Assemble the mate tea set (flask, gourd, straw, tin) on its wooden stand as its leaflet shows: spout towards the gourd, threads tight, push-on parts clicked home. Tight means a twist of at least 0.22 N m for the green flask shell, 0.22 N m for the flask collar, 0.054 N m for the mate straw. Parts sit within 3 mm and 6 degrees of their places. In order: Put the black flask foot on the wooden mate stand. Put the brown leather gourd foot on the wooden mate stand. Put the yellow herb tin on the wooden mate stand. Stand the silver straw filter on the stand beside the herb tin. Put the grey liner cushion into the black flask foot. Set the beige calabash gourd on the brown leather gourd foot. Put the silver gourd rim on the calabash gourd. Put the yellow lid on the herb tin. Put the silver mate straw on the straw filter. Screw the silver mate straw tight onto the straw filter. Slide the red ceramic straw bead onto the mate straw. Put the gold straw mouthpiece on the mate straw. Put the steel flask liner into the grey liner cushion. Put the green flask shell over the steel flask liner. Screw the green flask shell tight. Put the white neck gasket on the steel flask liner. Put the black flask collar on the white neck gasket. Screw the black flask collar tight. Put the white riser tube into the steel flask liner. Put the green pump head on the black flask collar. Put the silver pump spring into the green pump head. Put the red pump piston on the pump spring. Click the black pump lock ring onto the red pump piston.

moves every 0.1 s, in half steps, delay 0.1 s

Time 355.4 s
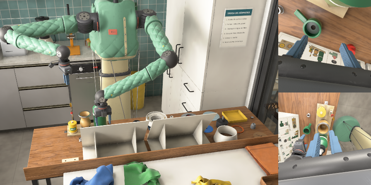C529 R378719685500600500446500584023e273653757 L438795666500600501588500548078e546687699

R414462482 L473544489498462501500
R435480487 L491522497498480501500
R454494490
R478500496
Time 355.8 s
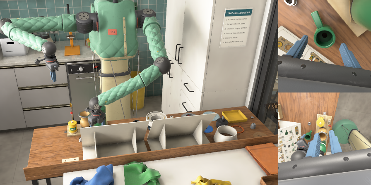C529 R361714681500600500446500584023e270646768 L432803664500600500573500568078e542693700

hold
hold
hold
hold
hold
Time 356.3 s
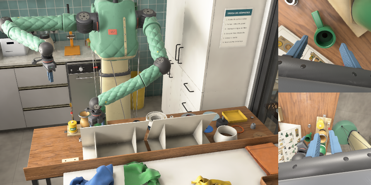C529 R359714680500600500446500584023e270645769 L432803664500600500574500568078e542693700

L502496503
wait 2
L501496502
hold
L502500503
L502520503500498500500e478512500
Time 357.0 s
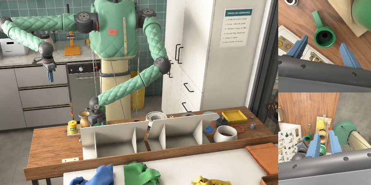C529 R359714680500600500446500584023e270645769 L432803664500600500574500568078e542693700

L504540502500496500500e472528505
L501546502
L502546503500498500500
L501534502
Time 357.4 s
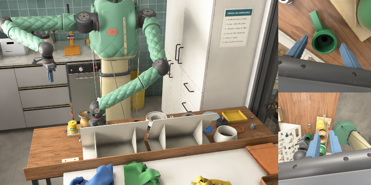C529 R359714680500600500446500584023e270645769 L432812664500600500572500569078e539699702

L501522502
L501508502
hold
hold
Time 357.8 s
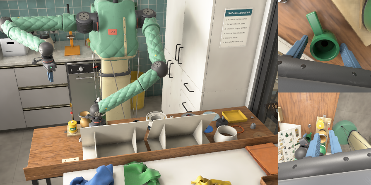C529 R359714680500600500446500584023e270645769 L432816664500600500572500569078e538701702

L502498503500500500470
hold
hold
L501496502
hold
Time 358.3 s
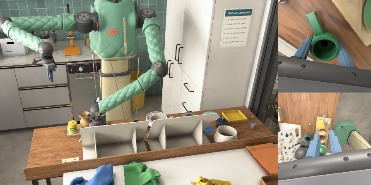C529 R359714680500600500446500584023e270645769 L433816664500600500572500569059e538701702

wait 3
L501462502500496500500
L501426502500492500500e505464487
L501400502500490500500e512448482
L501392504500488500500e513446484
